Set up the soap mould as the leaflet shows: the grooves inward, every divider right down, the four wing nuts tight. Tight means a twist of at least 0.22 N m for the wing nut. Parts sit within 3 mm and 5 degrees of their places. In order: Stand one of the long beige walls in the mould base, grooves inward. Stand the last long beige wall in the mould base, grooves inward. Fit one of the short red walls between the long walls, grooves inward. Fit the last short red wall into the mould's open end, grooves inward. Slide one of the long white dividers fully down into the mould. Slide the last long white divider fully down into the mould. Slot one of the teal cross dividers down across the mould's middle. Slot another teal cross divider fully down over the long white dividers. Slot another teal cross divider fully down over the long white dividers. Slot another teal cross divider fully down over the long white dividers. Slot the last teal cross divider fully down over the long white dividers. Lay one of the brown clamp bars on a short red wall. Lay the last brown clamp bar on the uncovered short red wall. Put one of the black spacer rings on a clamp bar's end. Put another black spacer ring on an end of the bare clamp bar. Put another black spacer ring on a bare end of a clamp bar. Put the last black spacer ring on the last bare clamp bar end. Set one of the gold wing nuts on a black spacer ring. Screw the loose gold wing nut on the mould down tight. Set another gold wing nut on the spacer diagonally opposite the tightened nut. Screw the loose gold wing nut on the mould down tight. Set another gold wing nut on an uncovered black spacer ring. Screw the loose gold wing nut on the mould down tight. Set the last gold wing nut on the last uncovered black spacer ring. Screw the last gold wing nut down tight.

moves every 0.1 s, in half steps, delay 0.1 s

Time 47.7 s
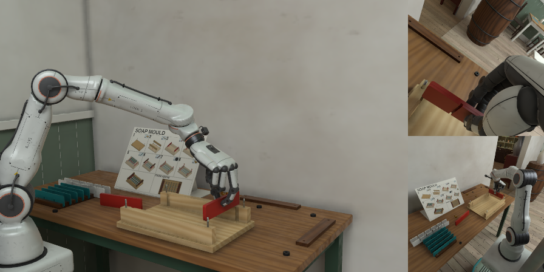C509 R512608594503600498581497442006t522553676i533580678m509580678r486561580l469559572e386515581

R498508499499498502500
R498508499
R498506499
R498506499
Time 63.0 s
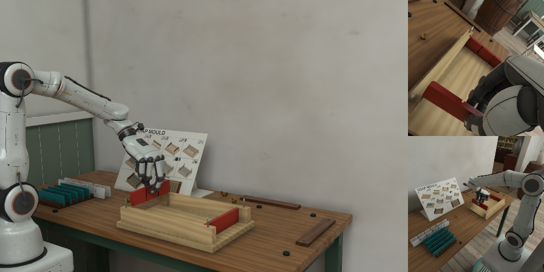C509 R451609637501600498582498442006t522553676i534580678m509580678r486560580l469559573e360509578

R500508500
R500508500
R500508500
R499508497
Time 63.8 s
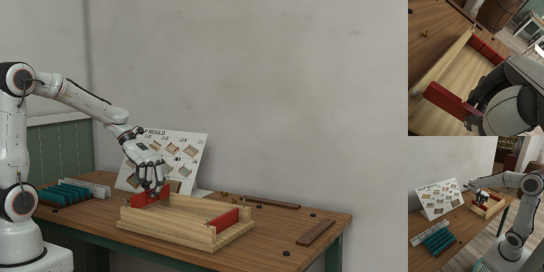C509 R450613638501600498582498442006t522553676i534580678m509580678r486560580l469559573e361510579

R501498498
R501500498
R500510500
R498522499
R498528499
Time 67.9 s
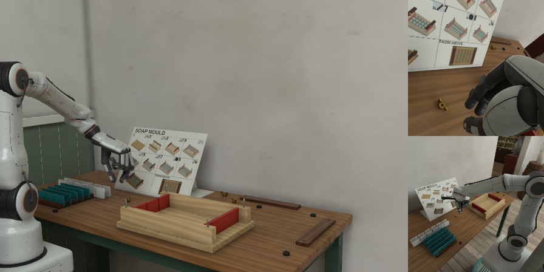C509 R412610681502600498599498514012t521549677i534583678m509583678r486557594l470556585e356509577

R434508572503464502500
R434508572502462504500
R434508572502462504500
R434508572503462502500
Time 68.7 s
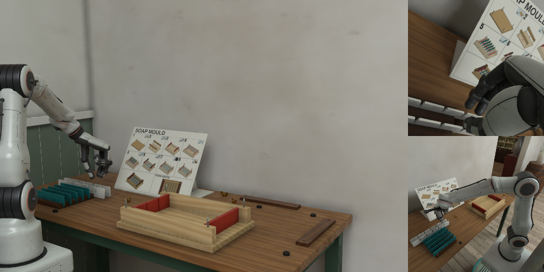C509 R381614714502600499575499566012t521549677i534583678m509583678r486557594l470556585e356512593

R442506565502466504500
R452508552505472503500
R468516534503482502500
R484522518503490502500
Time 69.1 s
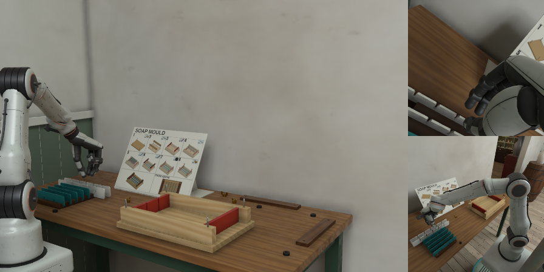C509 R371616725501600499560500580012t521549677i534583678m509583678r486557594l470556585e355513599

R494516506
hold
hold
hold
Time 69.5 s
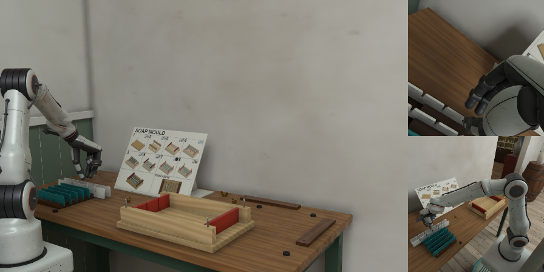C509 R369618727501600500558500581012t521549677i534583678m509583678r486557594l470556585e355514602

hold
R501510498
R501522498
R499528497
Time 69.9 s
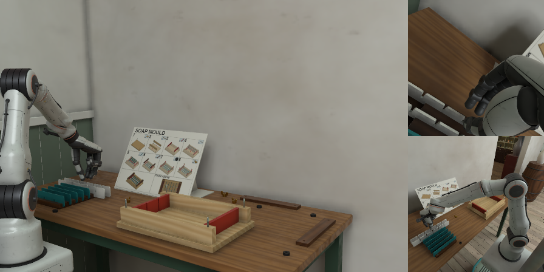C509 R369620727500600500558500581012t521549677i534583678m509583678r486557594l470556585e355514602

R499524497
R502522497
R502520497
R499512497500500500500
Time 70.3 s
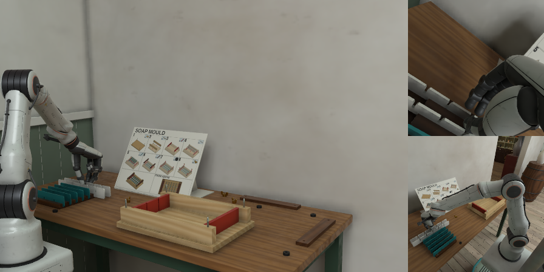C509 R369626727500600500558500581012t521549677i534583678m509583678r486557594l470556585e355515604

hold
hold
Rt500505500i500496500m500497500
Rt500507500i500494500m500495500
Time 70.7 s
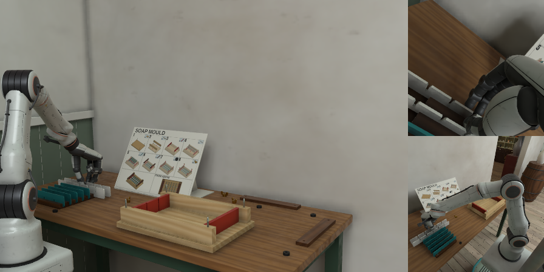C509 R369627727500600500558500581012t521550677i534583678m509583678r486557594l470556585e355516605

Rt500507500i500494500
Rt500506499i500494499m500495500
R501494498t500501499i500498499m500495500
R501480498t501508497i499496498m500497498r500500499
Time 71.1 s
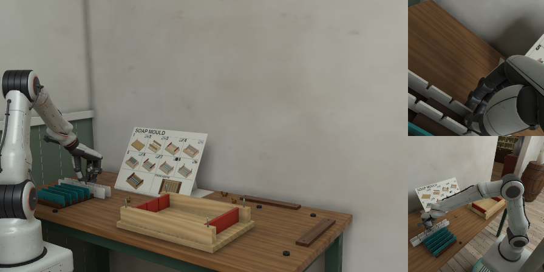C509 R369627727501600500558500581001t521555677i535577678m509577679r486557594l470556585e355515605

R501464498t502521493i497491497m499493496r500500496l501500497
R501450498t504533487i496486495m499488493l501501496
R501446498t504534485i496484493m499486492r500500496
R501452498i496483493m499485492r500500496l501501496
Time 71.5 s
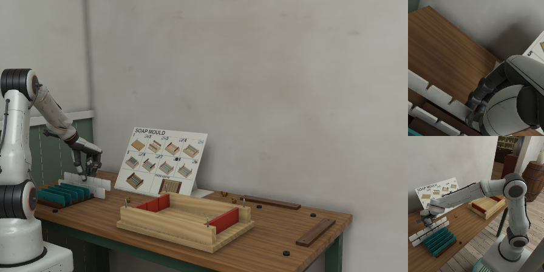C509 R369619727501600500558500581000t521558676i533577678m509577678r486557590l470556581e355515602

R499466497t504533486r500500496
R499480497r500501496l501501497
Rr500501496l500501497
hold
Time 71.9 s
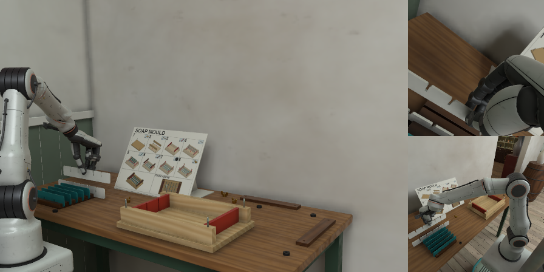C509 R369613727500600500558500581000t521558676i533577678m510577677r486558585l470558577e355514600

Rr499501496l500501497
hold
Rr499501497l500501497
R502498497
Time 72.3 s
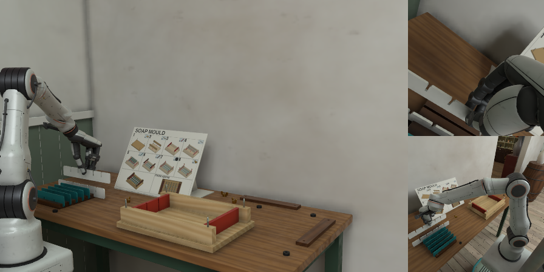C509 R369613727500600500558500581000t521558676i533577678m510577677r486558582l469559574e355514600

Rr500502498
R502496497
hold
hold
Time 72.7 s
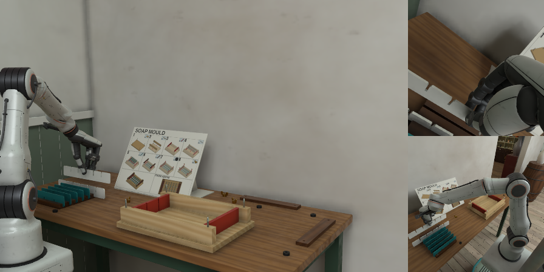C509 R369613727500600500558500581000t521558676i533577678m510577677r486560580l469559572e355514600

hold
R507480493
R516464482
R539468461
R561484442
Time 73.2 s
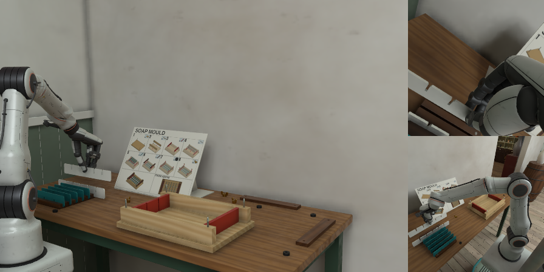C509 R371609726501600500558500581000t521558676i533577678m510577677r486560580l469559572e355513597

R572492432503500499500
R574494429
R577494426
R578494427
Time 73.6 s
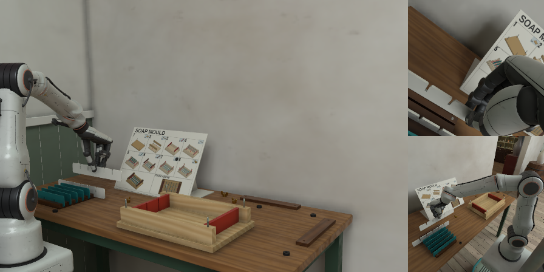C509 R386607712501600502558498582000t521558676i533577678m510577677r486560580l469559572e357510584

R578494427
R578496427499500497500
R577496426
R575494427501502498500
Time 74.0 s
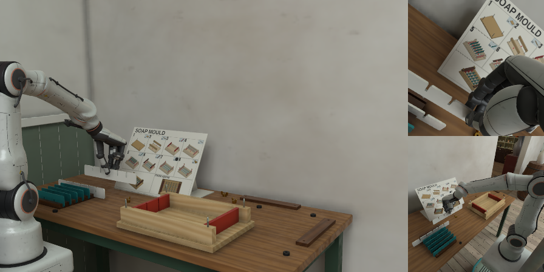C509 R403606697501600502558498582000t521558676i533577678m510577677r486560580l469559572e355509573

R577494428
R578496427
R578494427499500497500
R578496427
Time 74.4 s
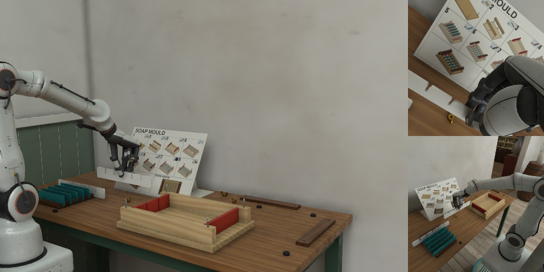C509 R422605679501600504558497581000t521558676i533577678m510577677r486560580l469559572e351509566

R577496428
R578496427499502497500
R577496428
R575496427
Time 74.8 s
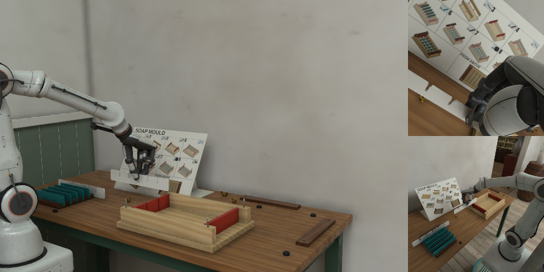C509 R437605666501600505558495581000t521558676i533577678m510577677r486560580l469559572e349509566

R578496427
R578496427
R577498428499500497500t504532486m498484491r500501499
R575498427
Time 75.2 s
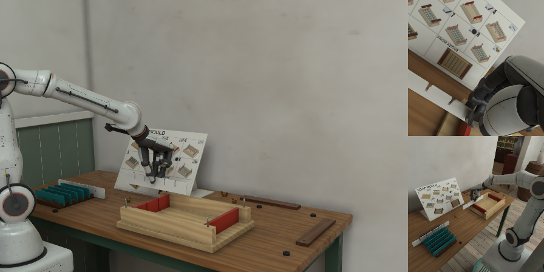C509 R454604651502600505558495581000t521558676i533577678m510577677r486560580l469559572e352509570

R575496427
R575496427
R573498431500502500500
R571498434
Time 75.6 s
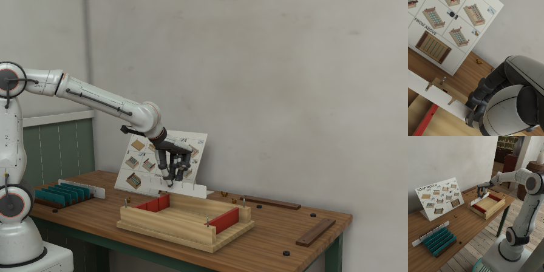C509 R471603635503600506558494581000t521558676i533576678m509577677r486561579l469559572e360509573

R560502444499500497500
R544508457499500497500
R522518476
R508526491
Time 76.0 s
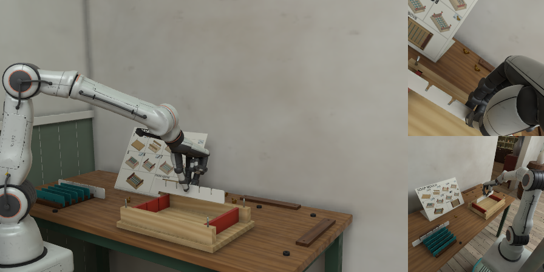C509 R485604623503600507558493581000t521558676i533576678m509577677r486561579l469559572e372511574

R500518500
hold
hold
hold
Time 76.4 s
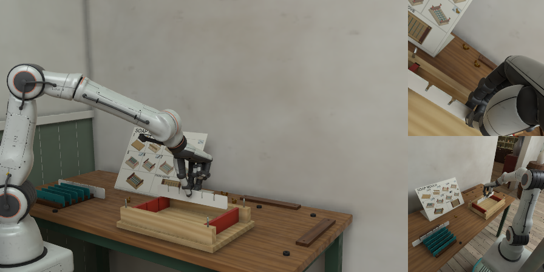C509 R486608622503600507558493581000t521558676i533576678m509577677r486561579l469559572e373511574

hold
R497500501
R496500502
hold
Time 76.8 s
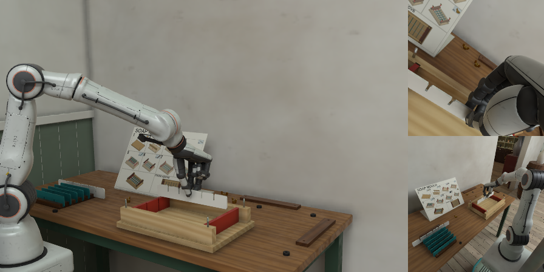C509 R486608622503600506558493581000t521558676i533576678m509577677r486561579l469559572e373511574

hold
R498498499
hold
R498500499
R500504500
R499508502
R499508502502498501500
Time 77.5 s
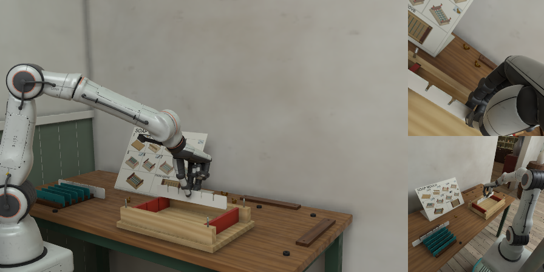C509 R485608622503600506558493581000t521558676i533576678m509577677r486561579l469559572e373511574

R498508499
R498508499500500500500
R498508499
R500508500
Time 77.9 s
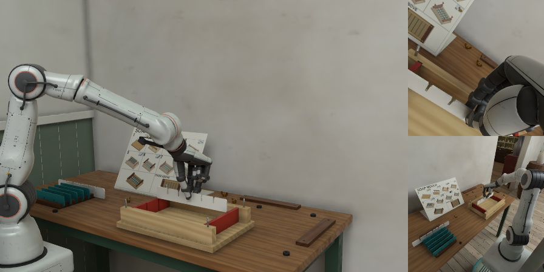C509 R485611623503600507558493581000t521558676i533576678m509577677r486561579l469559572e374511574

R500508500
R497508501
R497506501
hold
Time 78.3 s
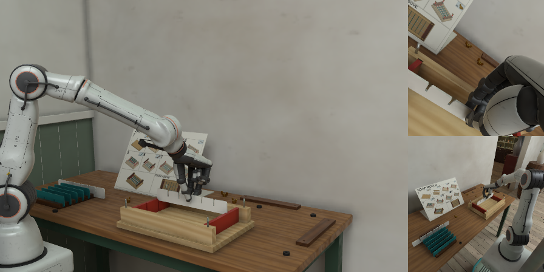C509 R485612623503600507558493581000t521558676i533576678m509577677r486561579l469559572e375511575

hold
R498498499
hold
R498504499t504531487
R500516500
R500526500
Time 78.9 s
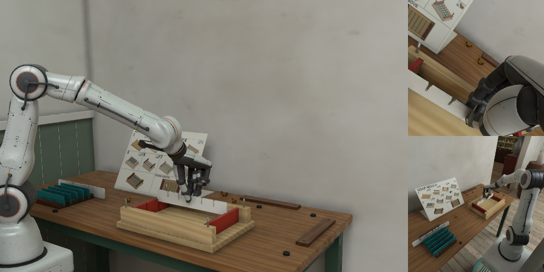C509 R485613623503600507558493581000t521558676i533576678m509577677r486561579l469559572e375511575

R498528499
R498526499
R498524499
R498520499
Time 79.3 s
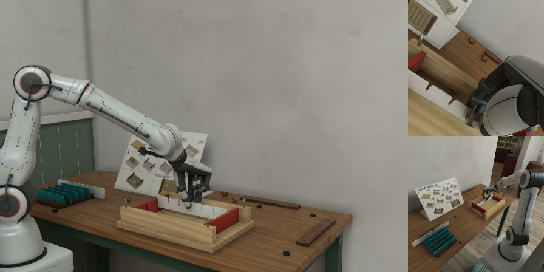C509 R486620623503600507558493581000t521558676i533576678m509577677r486561579l469559572e378512575

R498514499
R498508499
hold
hold
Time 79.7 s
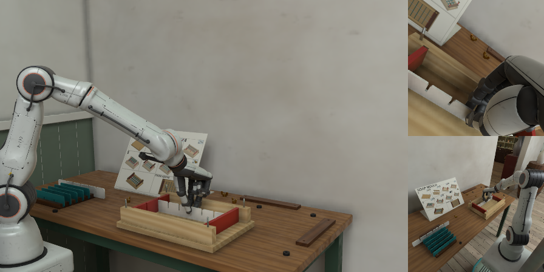C509 R486623623503600507558493581000t521558676i533576678m509577677r486561579l469559572e379512575

Rt502516494i499492497m499492496
Rt500499500i500499500m500499500
Ri500501500m500501500
Rt500499500i499502500m500502500
Rt500499500i499502500m500502500
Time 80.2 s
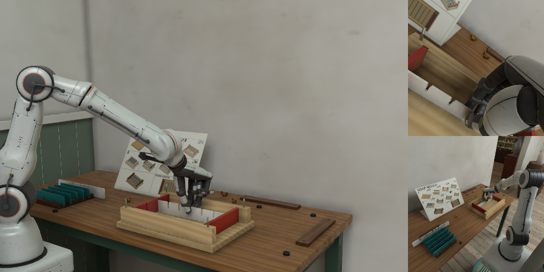C509 R486623623503600507558493581001t521555677i534578679m509578678r486561579l469559572e379512575

Rt500498500i500503500m500503500
Rt500493500i500506500m500506500r500498505l501498504
Rt501494500i501505500l500498505
Rm500502500r500498510l501498508
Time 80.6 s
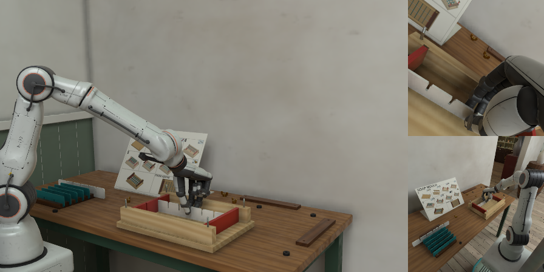C509 R485623623503600507558493581010t520551677i533583678m509583677r486559582l469558574e379512575

Rr500499507l501498506
R499486502r500500505l500500504
R499464502r500500503l500500502
R491440506t500501500i500499499m500499500r500500503l500500503
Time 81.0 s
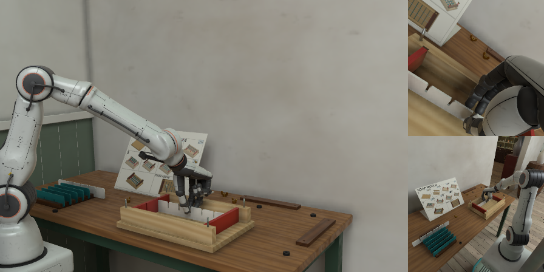C509 R486621623503600507558493581014t521549677i534585679m509584677r486558590l469556581e379512575

R479424515
R459434533i500499500r500499502
R438460553499500502500
R423488564
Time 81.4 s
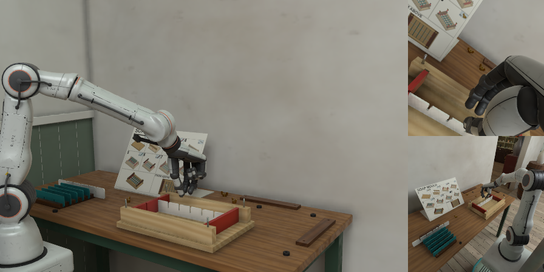C509 R479607628503600507558493581012t521550677i534584678m509583677r486557593l469556584e369510574

R418500568
R415504569499500502500
R416504567
R418504568
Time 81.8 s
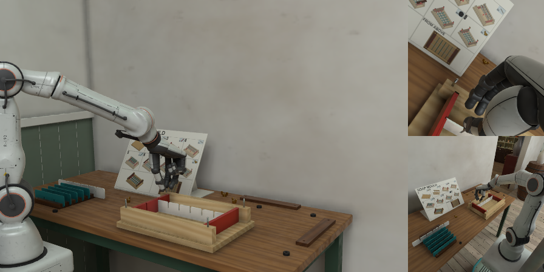C509 R461608643502600505558495581012t521550677i534583678m509583677r486557594l469556584e357509572

R419506567500498500500
R418506568
R417504570
R418504568501500503500
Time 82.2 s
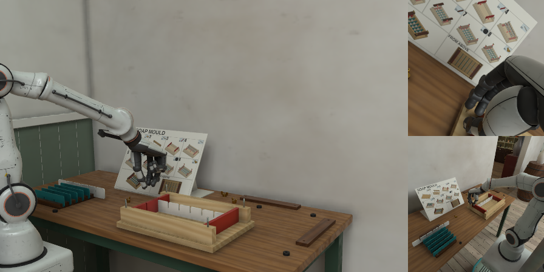C509 R443609657503600504558495582012t521550677i534583678m509583677r486557594l469556584e349509568

R416506567
R417506570501500503500
R418504568
R418506568501498503500
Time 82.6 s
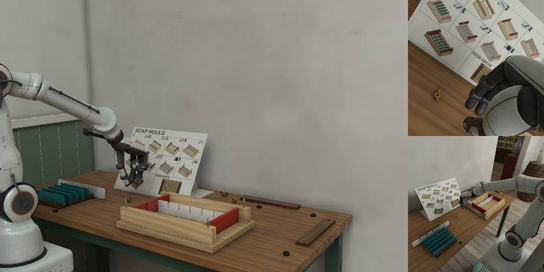C509 R425611672502600503558496581012t521550677i534583678m509583677r486557594l469556584e349510565

R415506569
R415506569501500503500
R416506567501500503500
R417508566
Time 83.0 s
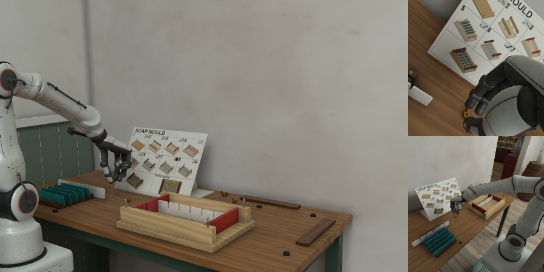C509 R406612687502600502558497581012t521550677i534583678m509583677r486557594l469556584e353509567

R419506567501500503500
R419506567
R419508567
R419508567501498503500
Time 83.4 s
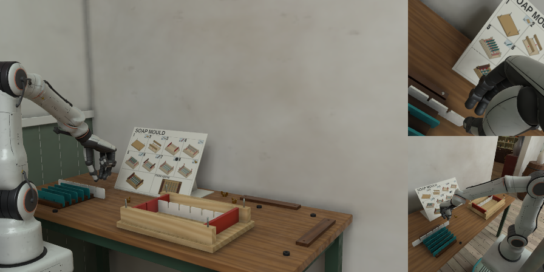C509 R388614702502600501558498581012t521550677i534583678m509583677r486557594l469556584e356509576

R419506567
R422504562499500502500
R431504555
R450510541501500503500
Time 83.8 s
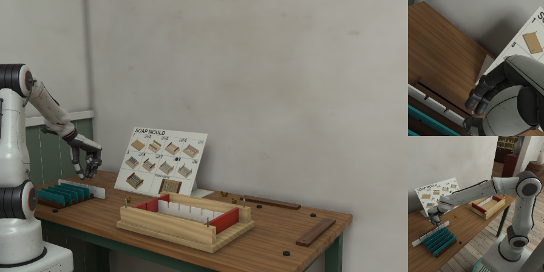C509 R371615716502600499558499581012t521550677i534583678m509583677r486557594l469556584e355511589

R471518522
R488518507
R497508501
hold
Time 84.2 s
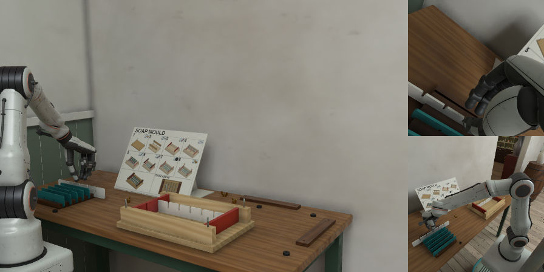C509 R364619721501600499558500581012t521550677i534583678m509583677r486557594l469556584e354513596

hold
hold
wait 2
R502498497
hold
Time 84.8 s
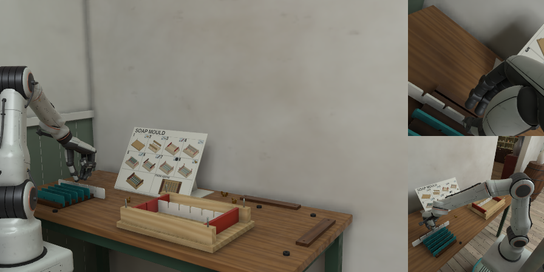C509 R365619721501600500558500581012t521550677i534583678m509583677r486557594l469556584e354513596

R502498497
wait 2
R501508498
R501520498
R501526498
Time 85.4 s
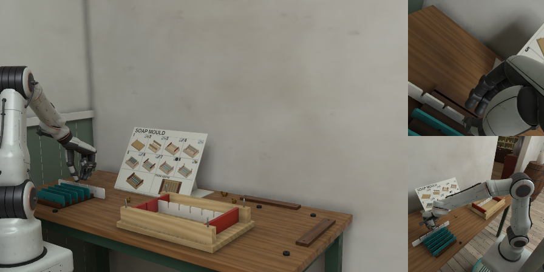C509 R365619720501600500558500581012t521550677i534583678m509583677r486557594l469556584e354513596

R502524497
R501520498
R499518497
R499512497
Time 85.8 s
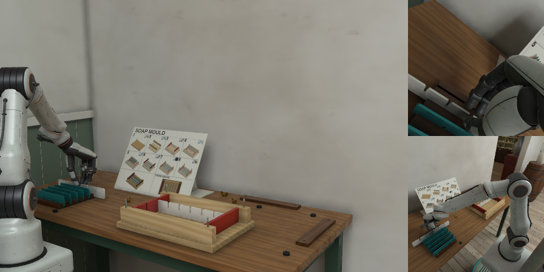C509 R365626721501600500558500581012t521550677i534583678m509583677r486557594l469556584e354513599

hold
hold
Rt500503500i500497500m500498501
Rt500505500i500494500m500496501
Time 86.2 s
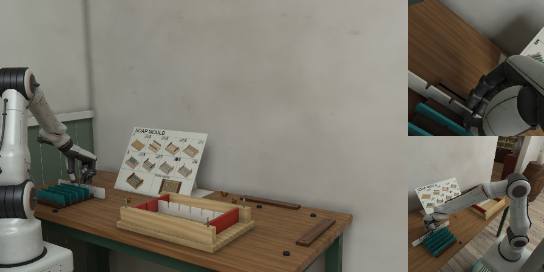C509 R365627720501600500558500581012t521550677i534583678m509583677r486557594l469556584e354514600

Rt500505500m500495500
Rt500505500i500494500m500494500
Rt500505500i500495500m500494500
Rt500506498i499496498m500497498
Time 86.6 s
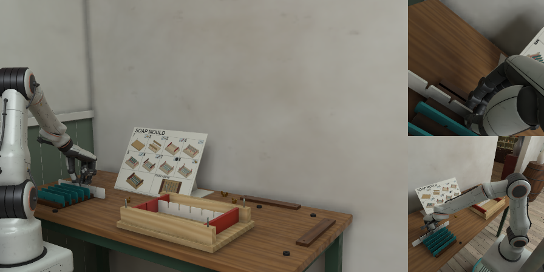C509 R365627720501600500558500581002t522554677i534578679m509578678r486557594l469556584e354514600

Rt502519493i497492496m499493495r500501497l501500497
Rt503530486i496487493m499488492r500500496l501501496
R501496498t504532486i496485493m499486492r500500496
R501480498i497483493m499485492r500500496l501501496
